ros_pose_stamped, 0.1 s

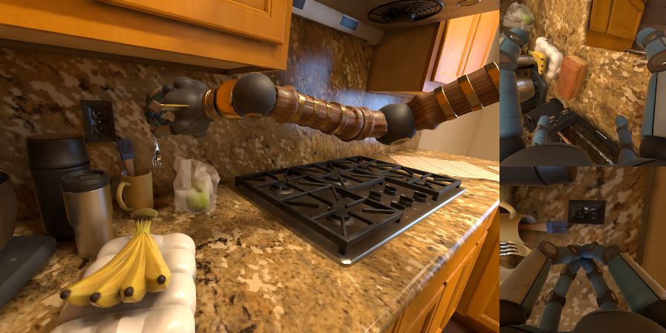R 650 -943 280, 43 -88 -21, -57 -44 69, 2, tips 0 -11 177, 9 -2 179, -3 10 179, -11 -1 176. L 684 -178 255, -14 -68 -72, -79 52 -33, 195, tips 0 110 179, 110 0 179, 0 -110 179, -110 0 179. Camera 780 -347 333, -56 -78 -29, -82 57 5
right_pose: {position: {x: 0.6505, y: -0.9433, z: 0.2803}, orientation: {x: 0.765, y: -0.129, z: 0.368, w: 0.512}}
right_gripper: {position: 0.0018}
right_thumb: {thumb_x: 0.0000, thumb_y: -0.0113, thumb_z: 0.1770}
right_index: {index_x: 0.0093, index_y: -0.0020, index_z: 0.1790}
right_middle: {middle_x: -0.0031, middle_y: 0.0100, middle_z: 0.1790}
right_ring: {ring_x: -0.0113, ring_y: -0.0006, ring_z: 0.1764}
left_pose: {position: {x: 0.6843, y: -0.1784, z: 0.2545}, orientation: {x: 0.386, y: -0.843, z: 0.301, w: 0.224}}
left_gripper: {position: 0.1954}
left_thumb: {thumb_x: 0.0000, thumb_y: 0.1098, thumb_z: 0.1788}
left_index: {index_x: 0.1097, index_y: 0.0000, index_z: 0.1789}
left_middle: {middle_x: 0.0000, middle_y: -0.1097, middle_z: 0.1788}
left_ring: {ring_x: -0.1098, ring_y: 0.0000, ring_z: 0.1788}

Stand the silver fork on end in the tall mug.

right_pose: {position: {x: 0.6512, y: -0.9453, z: 0.2806}, orientation: {x: 0.766, y: -0.130, z: 0.368, w: 0.511}}
right_gripper: {position: 0.0000}
right_thumb: {thumb_x: 0.0000, thumb_y: 0.0148, thumb_z: 0.1578}
right_index: {index_x: -0.0331, index_y: -0.0002, index_z: 0.1424}
right_middle: {middle_x: 0.0002, middle_y: -0.0316, middle_z: 0.1432}
right_ring: {ring_x: 0.0249, ring_y: -0.0004, ring_z: 0.1461}
left_pose: {position: {x: 0.6845, y: -0.1784, z: 0.2544}, orientation: {x: 0.386, y: -0.843, z: 0.301, w: 0.223}}
